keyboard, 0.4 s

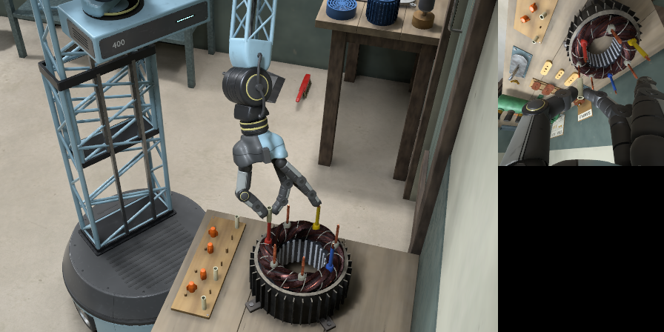R 50 1043 992, 18 89 -41, 95 -5 32, 6, tips 0 -17 176, 30 105 172, 0 13 178, -30 100 175. Base. Camera 2140, 0 68 73, 100 -1 0

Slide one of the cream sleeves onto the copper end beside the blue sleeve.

> d49 f4 s51 e4 x6
